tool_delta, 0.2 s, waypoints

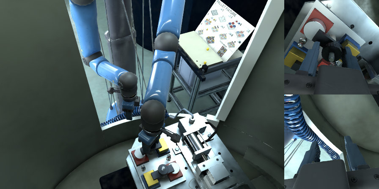R -60 881 605, 0 100 0, -15 0 -99, 52. L 31 784 387, 0 100 0, 63 0 78, 47. Base. Camera 1252, 0 78 63, 100 0 0

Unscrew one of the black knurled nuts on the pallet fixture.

R500500500 L500500500500500548500 B500500500
